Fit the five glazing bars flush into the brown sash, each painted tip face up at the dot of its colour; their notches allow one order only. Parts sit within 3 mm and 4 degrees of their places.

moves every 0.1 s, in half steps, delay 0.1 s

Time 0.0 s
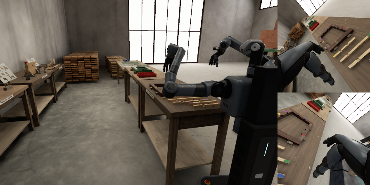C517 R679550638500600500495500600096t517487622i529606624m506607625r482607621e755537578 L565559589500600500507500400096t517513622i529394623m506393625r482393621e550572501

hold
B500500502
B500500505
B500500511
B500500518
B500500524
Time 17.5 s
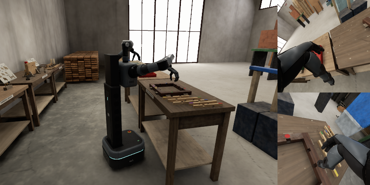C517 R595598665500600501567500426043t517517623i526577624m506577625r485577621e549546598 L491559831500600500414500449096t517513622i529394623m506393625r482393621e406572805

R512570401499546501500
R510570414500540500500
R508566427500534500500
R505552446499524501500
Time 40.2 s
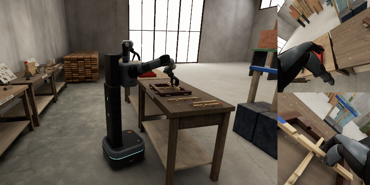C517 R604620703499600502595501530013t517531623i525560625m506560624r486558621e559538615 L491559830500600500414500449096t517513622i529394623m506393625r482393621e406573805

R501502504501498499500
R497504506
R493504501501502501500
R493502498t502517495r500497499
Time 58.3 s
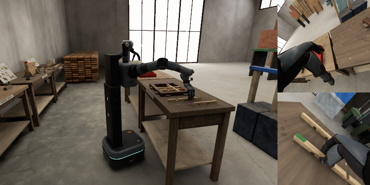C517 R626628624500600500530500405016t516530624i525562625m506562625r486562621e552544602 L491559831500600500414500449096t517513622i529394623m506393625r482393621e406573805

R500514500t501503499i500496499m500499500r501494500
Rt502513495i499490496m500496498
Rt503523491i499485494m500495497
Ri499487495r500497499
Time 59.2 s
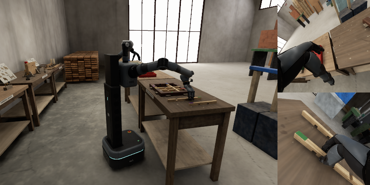C517 R626630624500600500530500405013t517532623i525561625m506560624r486558621e552544602 L491559831500600500414500449096t517513622i529394623m506393625r482393621e406573805

R500480500t502521492m500496498
R500460500t502520493i499487495r500497499
R499444501t502519493e486486491
R494438505500504500500
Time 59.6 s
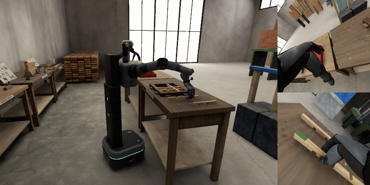C517 R627622624500600501530500405013t517531623i525561625m506560624r486559621e550543601 L491559830500600500414500449096t517513622i529394623m506393625r482393621e406572805

R488440517499510501500i499488496
R478456532499522501500
R469474551500532500500t502520493
R455488569501544501500i499487495r500496498
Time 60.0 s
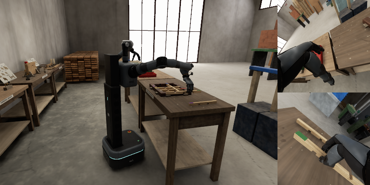C517 R622612630501600501515500401013t516531623i525561625m506560624r486559621e551540603 L491559830500600500414500449096t517513622i529394623m506393625r482393621e406573805

R443496586500556503500
R439500596500562503500e540490564
R437502600501562501500e538494563
R436500598501564501500e532500558
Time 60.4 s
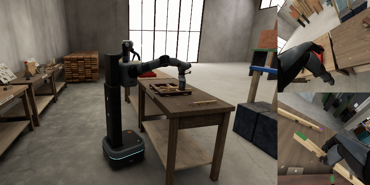C517 R609612651501600501471501404013t516531623i525561625m506560624r486559621e559538615 L491559831500600500414500449096t517513622i529394623m506393625r482393621e406573805

R435500597500564503500e528506550
R435502597501564504500e525508548
R436504598503564503500e520508542
R436506598501564501500e517510536 L500500500
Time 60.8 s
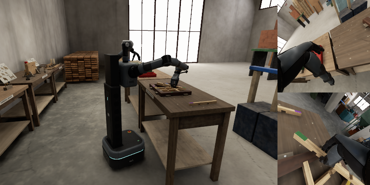C517 R595612672500600501430501429013t516531623i525561625m506560624r486559621e564540625 L491559831500600500414500449096t517513622i529394623m506393625r482393621e406573805

R439508593501560501500e515512530
R448512579503552503500e511510523
R458512564503542503500
R472510543501530501500
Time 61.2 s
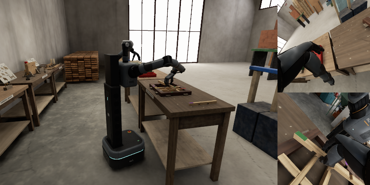C517 R584614690500600501408500461013t516531623i525561625m506560624r486559621e567542631 L491559831500600500414500449096t517513622i529394623m506393625r482393621e406572805

R482508525501518501500
R491504511
R498500504503502500500
R500500500
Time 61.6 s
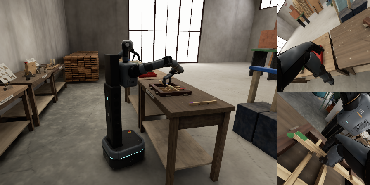C517 R581615694500600501405500469013t516531623i525561624m506560624r486559621e567542632 L491559831500600500414500449096t517513622i529394623m506393625r482393621e406572805

hold
hold
R500508497500502500500
R499516493499504499500
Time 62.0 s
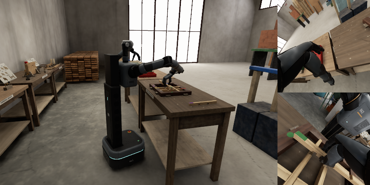C517 R581616693500600502405500470013t516531623i525561625m506560624r486559621e567543632 L491559831500600500414500449096t517513622i529394623m506393625r482393621e406572805

R499518490497504497500
R500516492497504497500
R502514496
R503510500
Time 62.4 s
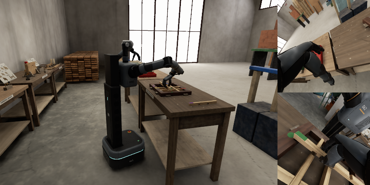C517 R582619692501600500404501472013t516531623i525561625m506560624r486559621e567544631 L491559830500600500414500449096t517513622i529394623m506393625r482393621e406572805

R504506504
R504504504
R501504504
R498504504503500500500
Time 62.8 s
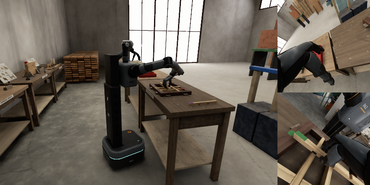C517 R582621692501600500404501472013t516531623i525561624m506560624r486559621e568544632 L491559831500600500414500449096t517513622i529394623m506393625r482393621e406572805

R494504503
R493504498
R497506497
R501508499t503521493m500497499
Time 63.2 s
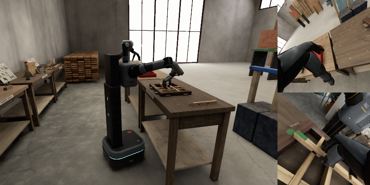C517 R581622693501600501404502472013t516531623i525561624m506560624r486559621e568545632 L491559831500600500414500449096t517513622i529394623m506393625r482393621e406572805

R501506499501500501500
hold
hold
hold
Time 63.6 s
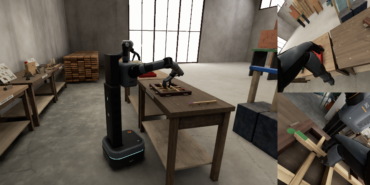C517 R582623693501600501404501472013t516531623i525561624m506561624r486559621e568545632 L491559831500600500414500449096t517513622i529394623m506393625r482393621e406572805

hold
R500500497
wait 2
R500506497
R500512497
R500516497
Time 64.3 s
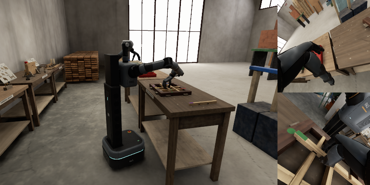C517 R582624693501600501404501472013t516531623i525561624m506561624r486559621e568546632 L491559831500600500414500449096t517513622i529394623m506393625r482393621e406572805

R500516497499500499500
R500512497
R500508497
R500506497
